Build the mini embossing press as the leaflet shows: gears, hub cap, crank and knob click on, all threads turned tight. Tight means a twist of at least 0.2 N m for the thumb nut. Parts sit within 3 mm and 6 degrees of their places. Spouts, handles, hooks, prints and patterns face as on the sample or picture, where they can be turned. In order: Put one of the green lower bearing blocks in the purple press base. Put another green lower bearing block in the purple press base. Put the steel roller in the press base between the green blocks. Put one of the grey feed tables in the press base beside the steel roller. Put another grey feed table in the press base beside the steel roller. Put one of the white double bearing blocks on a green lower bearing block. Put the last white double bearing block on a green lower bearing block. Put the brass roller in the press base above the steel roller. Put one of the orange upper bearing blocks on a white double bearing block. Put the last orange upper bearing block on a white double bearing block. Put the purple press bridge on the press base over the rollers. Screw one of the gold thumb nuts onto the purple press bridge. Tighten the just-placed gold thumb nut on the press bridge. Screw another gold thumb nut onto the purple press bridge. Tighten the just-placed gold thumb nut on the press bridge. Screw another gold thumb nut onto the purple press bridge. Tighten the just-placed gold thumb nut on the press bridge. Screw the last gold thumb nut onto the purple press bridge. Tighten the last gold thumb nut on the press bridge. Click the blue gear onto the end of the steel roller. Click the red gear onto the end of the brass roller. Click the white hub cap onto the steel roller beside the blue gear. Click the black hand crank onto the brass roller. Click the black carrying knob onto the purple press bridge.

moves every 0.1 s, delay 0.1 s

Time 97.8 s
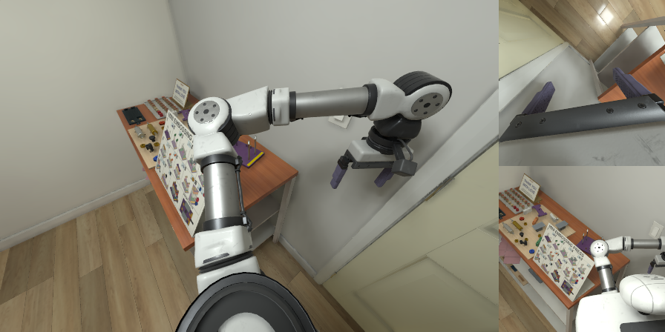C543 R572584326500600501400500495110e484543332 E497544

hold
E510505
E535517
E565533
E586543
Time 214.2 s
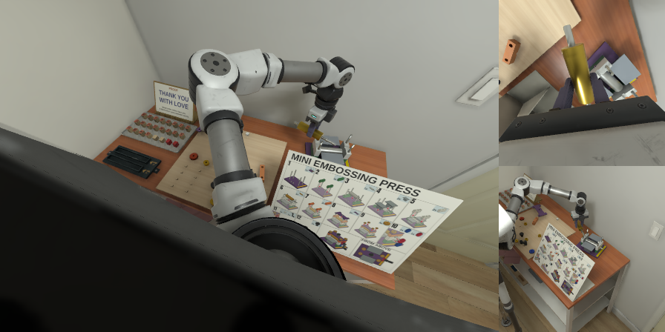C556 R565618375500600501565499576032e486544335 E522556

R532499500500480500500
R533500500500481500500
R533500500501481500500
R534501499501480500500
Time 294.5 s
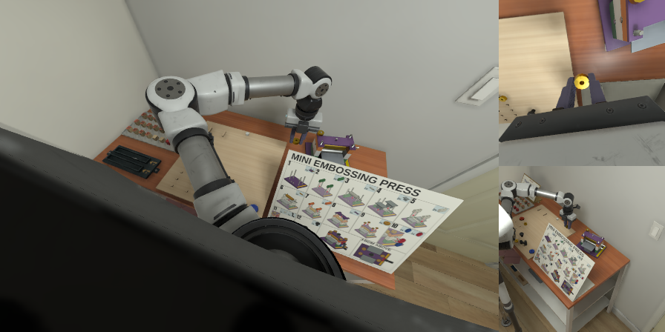C556 R549620365500600500598500480025e466553330 E522556

R551502511501496500500
R544504510500496499500
R532504507500497499500
R521503504
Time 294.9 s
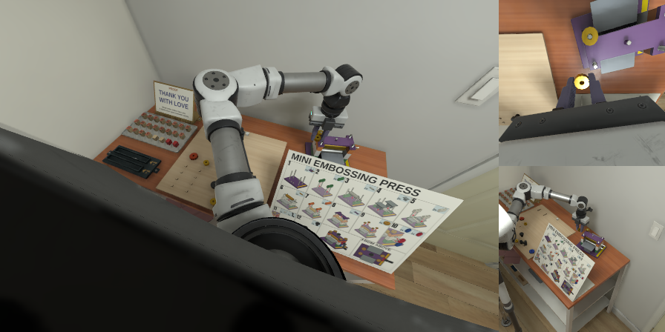C556 R569620369500600500599500486025e486554338 E522556

R510501502501499500500
R504500501
hold
hold
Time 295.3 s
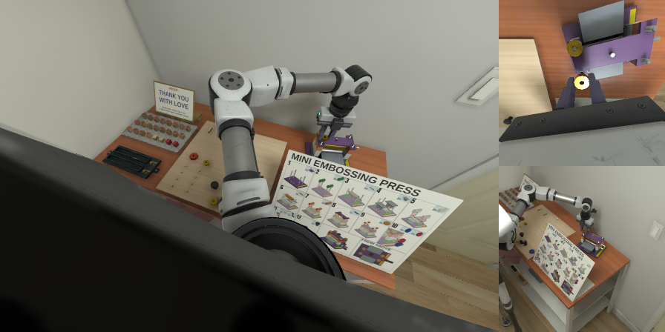C556 R575621371500600501599500488025e491555339 E522556

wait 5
R500504500
R500507500501500500500
R500507500
R499505501
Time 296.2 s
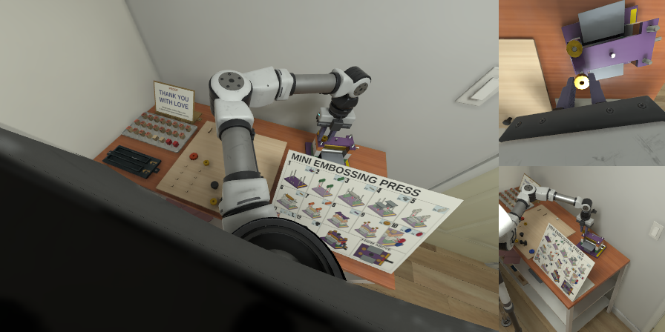C556 R575623371501600501599500488025e491556339 E522556

R499505500
R500506500
R500508500
R500507500
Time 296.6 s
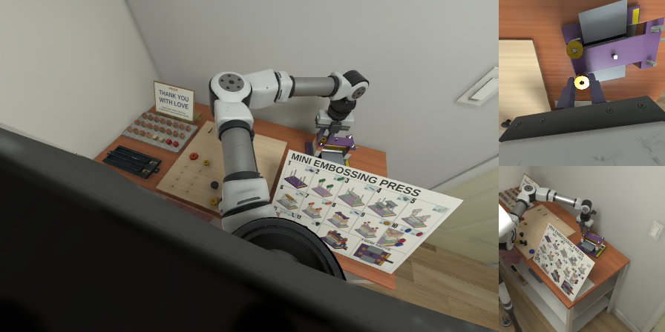C556 R575625371501600502599500488025e491557339 E522556

R500505500
hold
hold
R500500500501523500500
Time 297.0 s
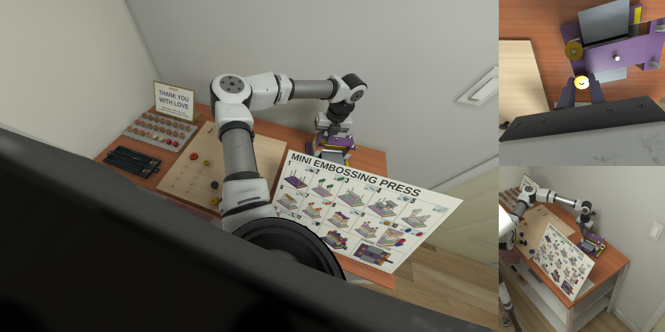C556 R575627371501600501599499488024e491558340 E522556

R500500500501545501500
R500500500500557501500e499509501
R500500500500557501500
R500500500500558501500
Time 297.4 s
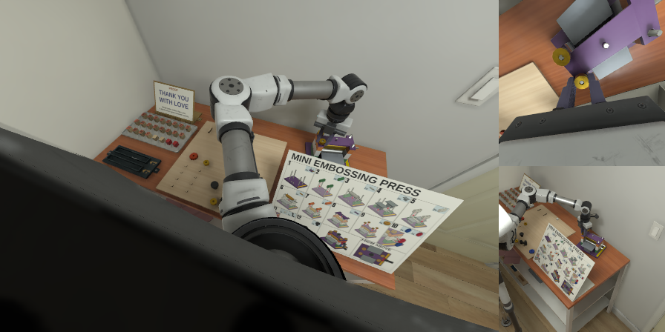C556 R575627371501600502581500441024e491560340 E522556

R500500500501558501500
R500500500501558501500
R500500500501557501500
R500500500501557501500
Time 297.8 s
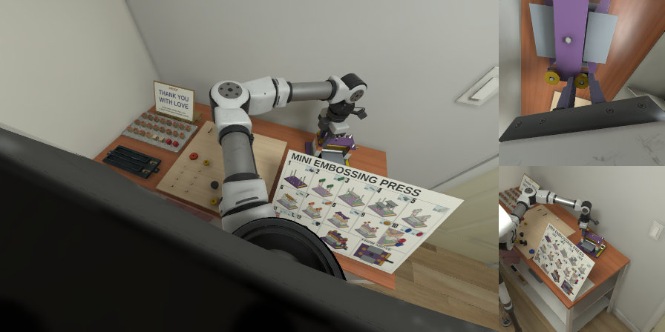C556 R575627371501600501512501401024e490562340 E522556

R500500500501557501500
R500500500501558501500
R500500500501558501500
R500500500501558501500
